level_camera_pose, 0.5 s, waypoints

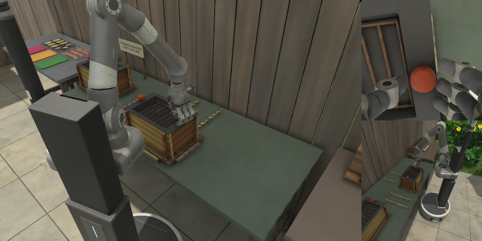R -38 777 1077, 1 100 1, 60 0 -80, 38, tips 0 -32 176, 30 29 178, 0 30 178, -30 29 178. Base. Camera 1016, -2 59 80, 100 4 0
R490694519501600501560500420038t500500500i500500500m500500500r500500500 B500500500

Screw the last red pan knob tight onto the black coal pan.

R493694518500600500599500511038r500499499
